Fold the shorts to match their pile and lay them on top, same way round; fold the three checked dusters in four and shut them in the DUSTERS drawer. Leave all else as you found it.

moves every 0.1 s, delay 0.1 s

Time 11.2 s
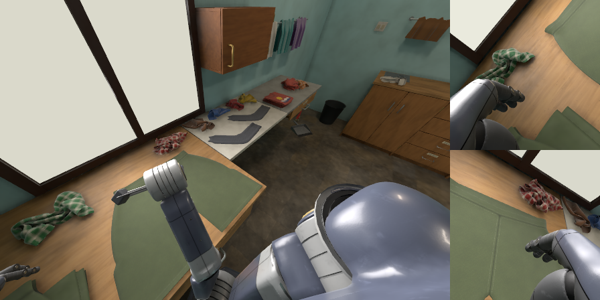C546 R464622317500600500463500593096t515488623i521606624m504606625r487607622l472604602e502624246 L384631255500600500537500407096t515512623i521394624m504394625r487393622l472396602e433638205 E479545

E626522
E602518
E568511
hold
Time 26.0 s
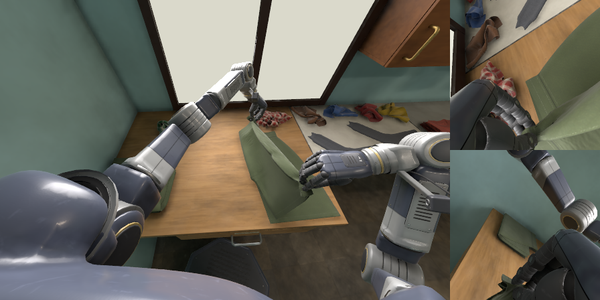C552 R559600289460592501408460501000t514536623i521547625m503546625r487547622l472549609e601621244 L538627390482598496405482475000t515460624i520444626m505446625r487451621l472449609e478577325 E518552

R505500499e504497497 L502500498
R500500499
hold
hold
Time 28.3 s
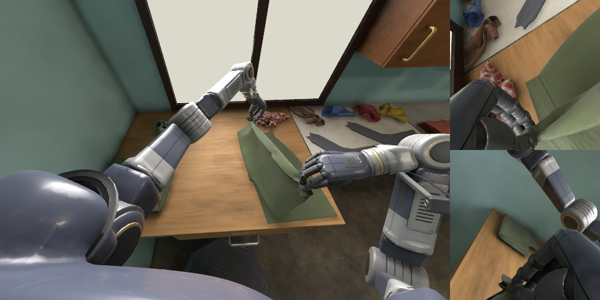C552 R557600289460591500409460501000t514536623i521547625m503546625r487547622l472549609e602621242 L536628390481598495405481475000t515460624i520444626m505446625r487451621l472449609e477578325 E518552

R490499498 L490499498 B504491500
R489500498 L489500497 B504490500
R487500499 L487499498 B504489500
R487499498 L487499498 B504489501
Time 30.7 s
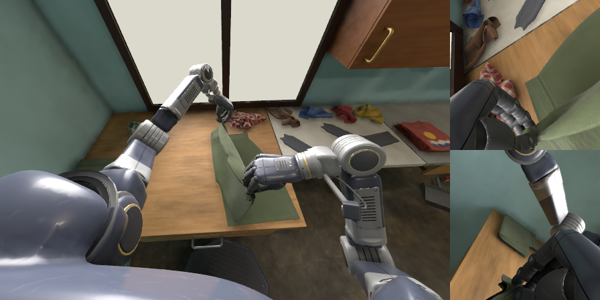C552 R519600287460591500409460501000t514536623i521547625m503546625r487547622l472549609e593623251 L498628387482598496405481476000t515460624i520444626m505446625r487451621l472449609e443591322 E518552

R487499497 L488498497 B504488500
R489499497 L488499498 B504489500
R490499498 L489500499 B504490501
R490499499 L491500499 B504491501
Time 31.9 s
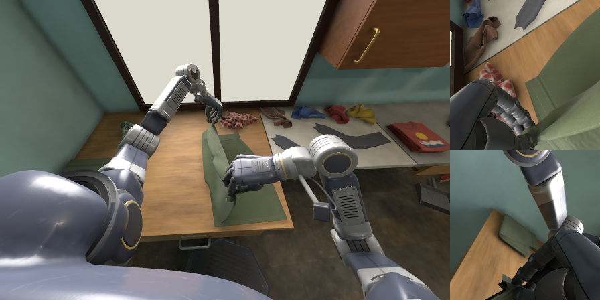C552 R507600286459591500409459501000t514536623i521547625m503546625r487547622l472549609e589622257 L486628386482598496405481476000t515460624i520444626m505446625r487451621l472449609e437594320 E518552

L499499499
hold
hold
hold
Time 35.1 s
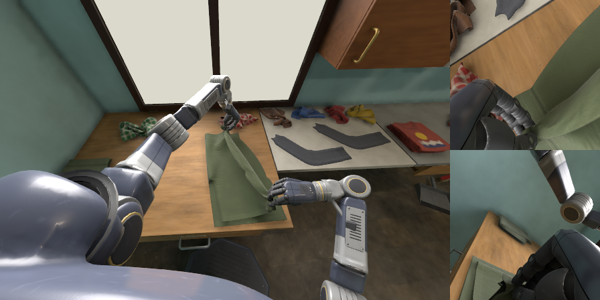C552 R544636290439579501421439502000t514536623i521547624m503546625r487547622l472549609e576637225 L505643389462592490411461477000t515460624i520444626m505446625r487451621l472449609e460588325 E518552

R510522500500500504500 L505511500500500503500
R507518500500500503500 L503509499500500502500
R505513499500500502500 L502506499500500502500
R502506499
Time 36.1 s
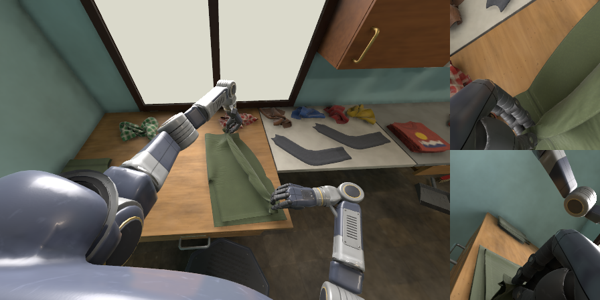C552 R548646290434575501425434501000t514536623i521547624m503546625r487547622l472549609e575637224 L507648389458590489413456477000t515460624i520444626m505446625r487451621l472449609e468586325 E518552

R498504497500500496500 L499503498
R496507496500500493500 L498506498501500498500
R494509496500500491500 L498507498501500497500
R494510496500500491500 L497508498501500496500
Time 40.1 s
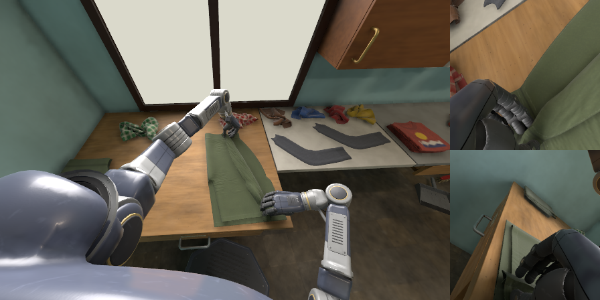C552 R544656287458591500409458501014t515532625i521561626m504562626r487562622l472564609e567638221 L506656389466594491409465477015t515469624i521438626m504439625r487438621l472436609e462593323 E518552

R506501499500500498500 L505500499501500497500
R510500500500500497500t500498500 L507499499501500496500
R514500500500500497500 L510499500501500495500
R515500499500500497500 L511500500501500494500
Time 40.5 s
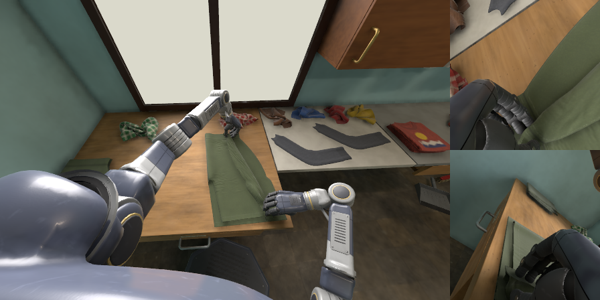C552 R548657287461592500408461501015t515532625i521561626m504562626r487562622l472564609e569638221 L509656389471595493408470476015t515469624i521439626m504439625r487438621l472436609e461594322 E518552

R515500499500500496500 L512499500502500494500
R515499499500500496500t500501500 L512499499502500494500
R515499500500500496500e516496500 L513499500502500494500
R516499500500500496500e521494499 L515498500501500494500
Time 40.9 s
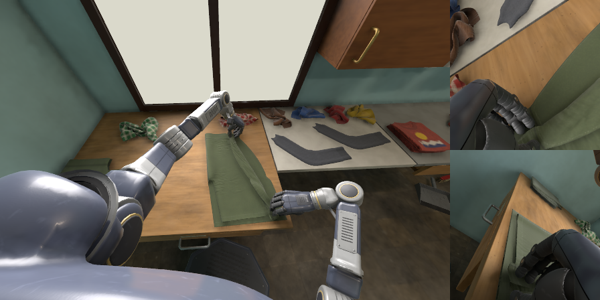C552 R555657287466594500406466501015t515531625i521562626m504562626r487562622l472564609e573637222 L515656390480598495405479475015t515469624i521438626m504439625r487438621l472436609e462596322 E518552

R516499500500500496500e522494499 L516498499501500494500
R516498500500500495500e522493499 L516498499502500494500
R516496501500501495500e523492498 L515496499502500494500
R513487503500504496500e525490498 L511487495502497495500
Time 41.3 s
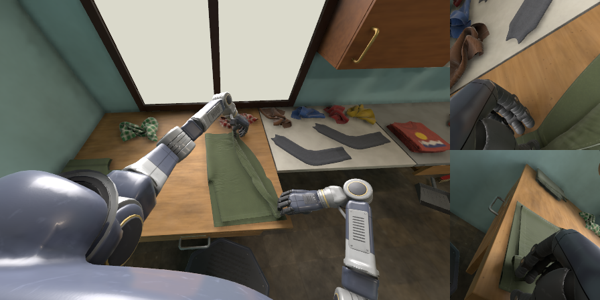C552 R563656288473596500404473501015t515532625i521562626m504562626r487562622l472564609e581635222 L522656390489599497404489475015t515468624i521438626m504439625r487438621l472436609e464597321 E518552

R510477504500507496500e527488497 L507477491502493495500e480510497
R508472505500508495500e530485497 L504471488502491495500
R507471505500509495500e531483498 L504471487501491495500
R505476505499508496500e526484499 L503476490501493496500
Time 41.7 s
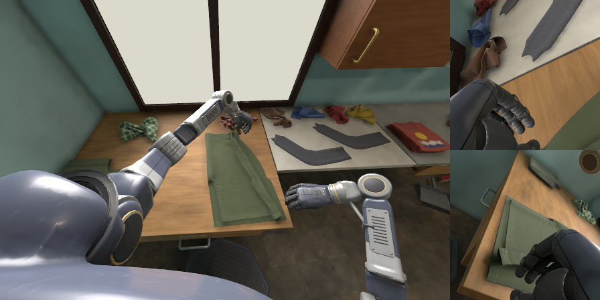C552 R568646291480598502403480511015t515532625i521561626m504562626r487562622l472564609e593630220 L526646387497600500406497465015t515468624i521439626m504439625r487438621l472436609e457601319 E518552

R504483503500505498500e516489501 L502483493500495498500
R502491502500503499500 L501491496500497499500
hold
hold
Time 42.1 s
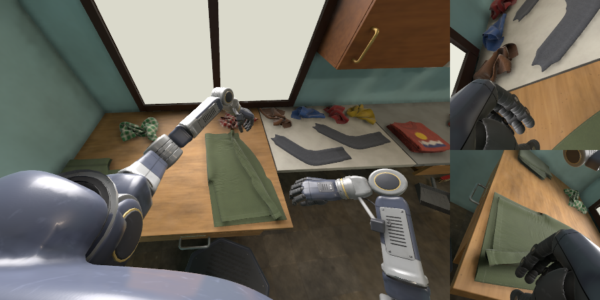C552 R569640292483599503403483519015t515532625i521561626m504562626r487562622l472564609e601625220 L527640384500600500409500459015t515468624i521438626m504439625r487438621l472436609e453603318 E518552

L499500499
B500500501
B499496509
B498489524
B496481540
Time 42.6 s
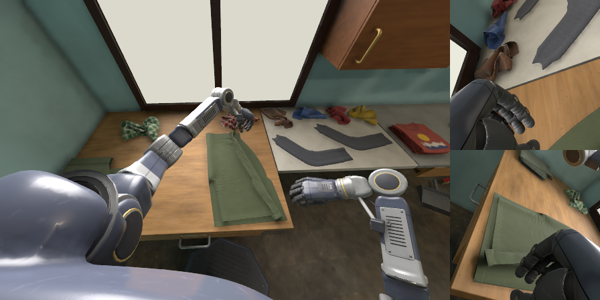C552 R570640292483599503403483519015t515532625i521561626m504562626r487562622l472564609e601625219 L527640384500600500409500459015t515468624i521438626m504439625r487438621l472436609e454603319 E518552

B495475552
B495472561
B495470565
B495470564
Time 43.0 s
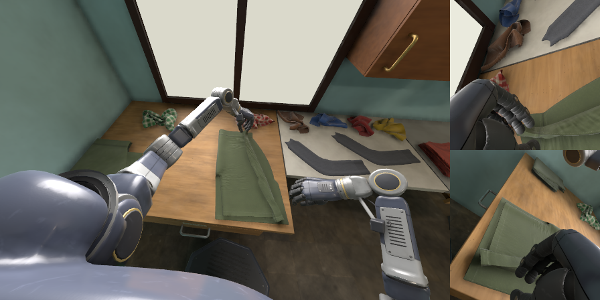C552 R569640292483599503403483519015t515532625i521561626m504562626r487562622l472564609e599625219 L527640384500600500409500459015t515468624i521439626m504439625r487438621l472436609e454603321 E518552

B496473558
B497478548
B497485535
B498492519
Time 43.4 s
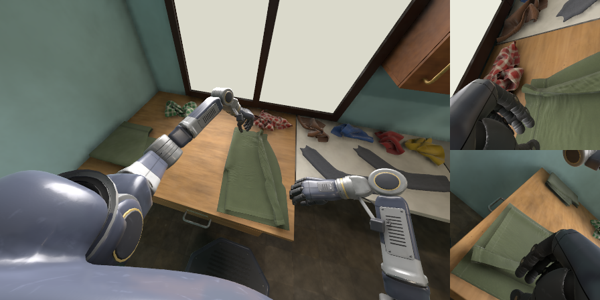C552 R569640292483598503403483519015t515532625i521561626m504562626r487562622l472564609e599625220 L527640384500600500409500459015t515468624i521439626m504439625r487438621l472436609e453603320 E518552

hold
R498499499
hold
hold
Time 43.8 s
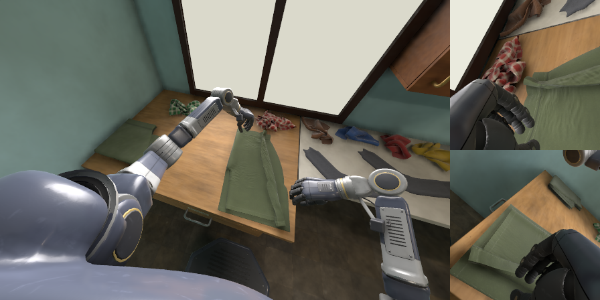C552 R569640292483599503403483519015t515532625i521561626m504562626r487562622l472564609e601625220 L527640384500600500409500459015t515468624i521439626m504439625r487438621l472436609e453603318 E518552

hold
E497501
E482503
E457507
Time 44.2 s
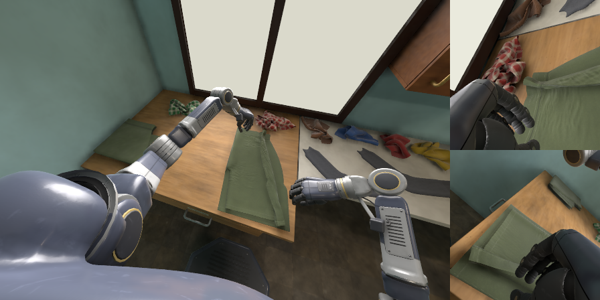C553 R569640293483599503403483518015t515532625i521561626m504562626r487562622l472564609e601625221 L526640384500600500409500458015t515468624i521439626m504439625r487438621l472436609e452603318 E518552

E436511
E433511
E452508
hold
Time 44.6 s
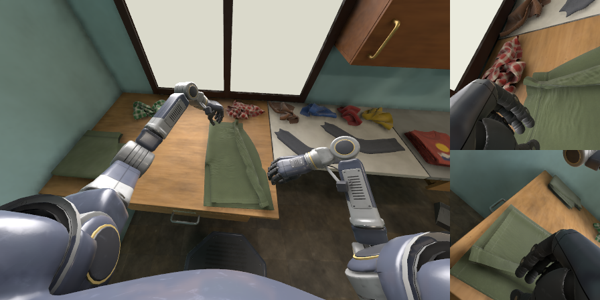C555 R551639307483599499402483493015t515532625i521561626m504562626r487562622l472564609e599624245 L486639385500600500422500437015t515468624i521439626m504439625r487438621l472436609e431602303 E503554

hold
hold
hold
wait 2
R496500501500503500500t500497500i500503500m500502500r500502500l501503500 L500500494
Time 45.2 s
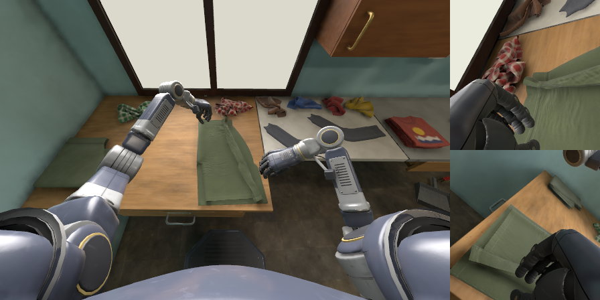C555 R546639310483599498402483488015t515532625i521561626m504562626r487562622l472564609e598624251 L477639384500600500426500433015t515468624i521439626m504439625r487438621l472436609e427601298 E500555

R491501504500507499500t500489500i500511500m500511500r500510500l500510500 L500501488500501500500
R487501507499512498500t500481500i500519500m500514500r500513500l500516500 L500502483500502500500
R484502509499515498500t500475500i500525500m500519500r500520500l499521500 L500502479500502500500
R482502510499516499500t500473500i500527500m500522501r500523501l500522497 L500503476500502500500
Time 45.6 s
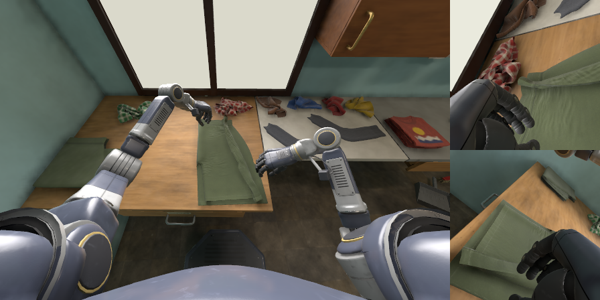C555 R543639312484599498401484498033t515523625i521571626m504571626r487571622l472573609e596625251 L477639380500600500425500434015t515468624i521439626m504439625r487438621l472436609e425604296 E500555

R482502510499516499500t500476499i500523499m500526501r500525500l500520495 L500503476500503500500
R483502510500516498500t500482498i500515499m500523499r500519499l501514495 L501503477500503500500
R483503510500516498500t500490498i500508499r500512499l501509496 L501503477500502500500
R482503510499516498500i500504499r500508499l500505497 L500503477500502500500
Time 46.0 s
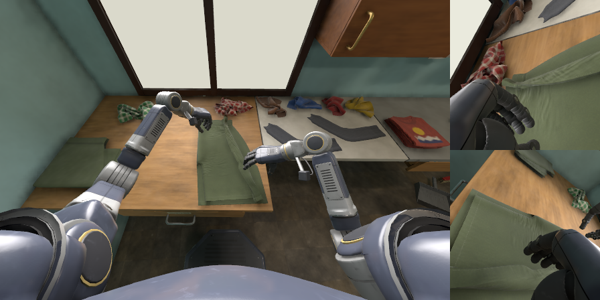C555 R535641317487599500404487523093t515492624i521602625m504600627r487599622l472599605e591628250 L478641370500600501423500437015t515468624i521439626m504439625r487438621l472436609e422610289 E500555

R482502510499516498500 L500503477499503500500
R483502510499516498500e494502505 L500503477499503500500e494508487
R483502510500516498500 L500503477500502500500e494508486
R483502510500515499500 L501503477500502500500
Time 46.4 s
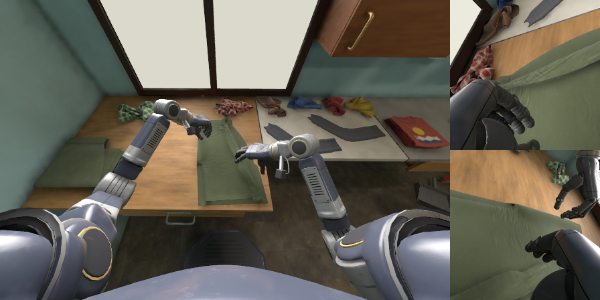C555 R527642322490600501412491546096t515488623i521605624m504606625r487606621l472601604e587630251 L478642360500600500420500439015t515468624i521439626m504439625r487438621l472436609e420615282 E500555

R483502510499516499500 L501503477500503500500
R483503511499516498500 L501503477500503500500
R483503511499516498500 L501503477499502500500
R483502510499516498500 L500503477499502500500
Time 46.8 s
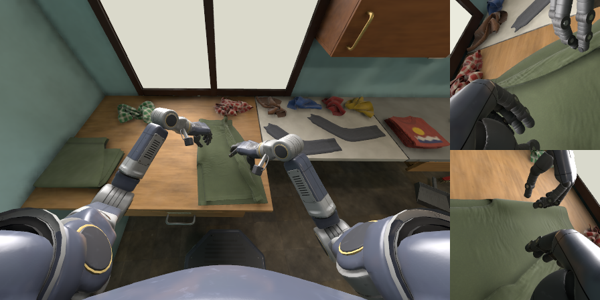C555 R520643327493600502426494566096t515488623i521606624m504606625r487607621l472601604e584631255 L478644350500600501418500442015t515468624i521439626m504439625r487438621l472436609e419620275 E500555

R483502510500516498500 L500503477500503500500
R483502510500516498500 L501503477500503500500
R483503510499516498500 L501503477500502500500
R483503511499516498500 L501503477500502500500
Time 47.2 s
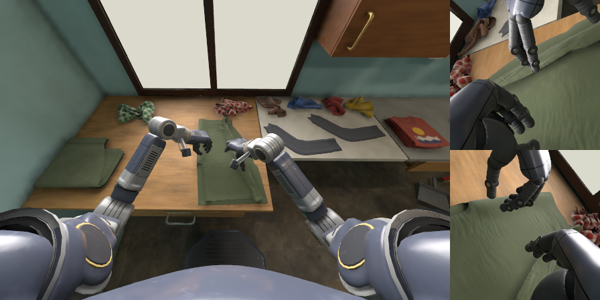C555 R512645332497600501444497583096t515488623i521606624m504606625r487607621l472601604e580630263 L479646340500600501416500446015t515468624i521439626m504439625r487438621l472436609e420625267 E500555

R483502510499515499500 L501503477499503500500
R486501508500513499500 L500502481e501505487
R491501505500509499500 L500501487500501500500
R496500502500504500500 L501501493
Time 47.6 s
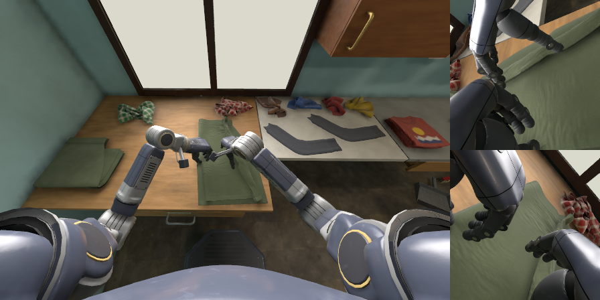C555 R505646336500600500464500593096t515488623i521606624m504606625r487607621l472601604e574628273 L479647331500600500414500448015t515468624i521439626m504439625r487438621l472436609e422629259 E500555

L501500497
R500499499
hold
R500500499
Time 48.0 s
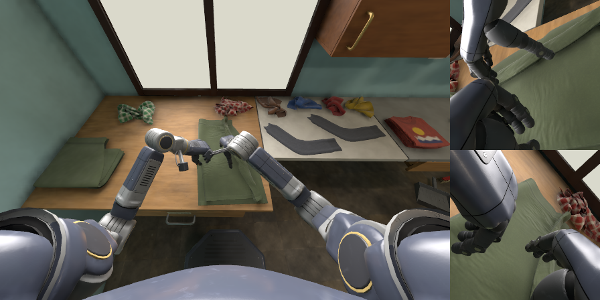C555 R504646337500600500468500595096t515488623i521606624m504606625r487607621l472601604e573627274 L479647329500600500414500449015t515468624i521439626m504439625r487438621l472436609e422629257 E500555

R500502499 L500502499
R500505499 L500505499
R500508499 L501508499
R501509499 L501510500
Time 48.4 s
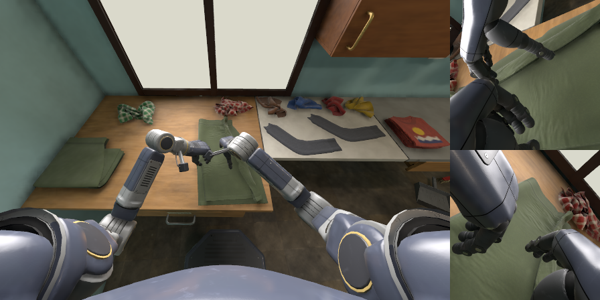C555 R504648337500600500468500595096t515488623i521606624m504606625r487607621l472601604e573628273 L479649329500600500414500449015t515468624i521439626m504439625r487438621l472436609e423630257 E500555

R501510499e502502496 L500511500
R500511499e502501496 L500511499
R500511499 L500511499
R500510499 L500510499
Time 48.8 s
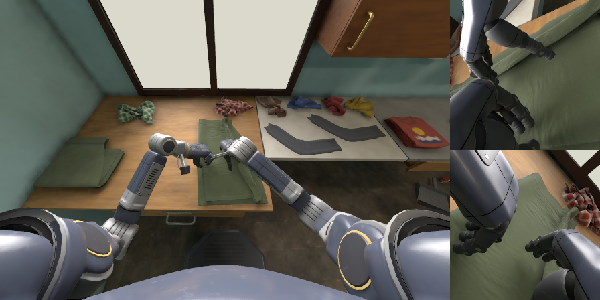C555 R504653337500600500468500595096t515488623i521606624m504606625r487607621l472601604e574629271 L479654329500600500414500449015t515468624i521439626m504439625r487438621l472436609e424631254 E500555

R501508499 L500508499
R501506499 L500506499
hold
hold
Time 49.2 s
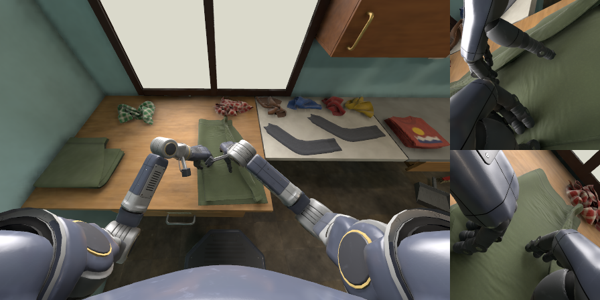C555 R504656337500600500468500595096t515488623i521606624m504606625r487607621l472601604e573630269 L479657329500600500414500449015t515468624i521439626m504439625r487438621l472436609e426632252 E500555

Li501500500
Lm500499501
hold
Li500499500
R500499500
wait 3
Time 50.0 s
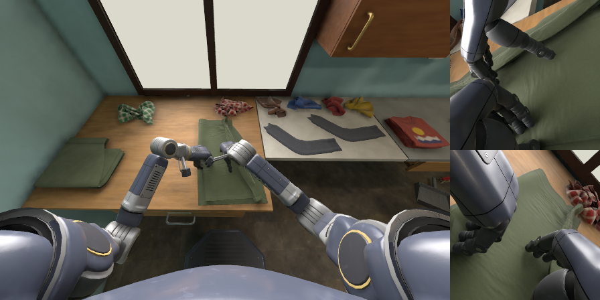C555 R504656337500600500468500595096t515488623i521606624m504606625r487607621l472601604e573630269 L479657329500600500414500448015t515468624i521438625m504439625r487438621l472436609e426632252 E500555

R503499500
R507499501
R510500502
R512501503
R513500504
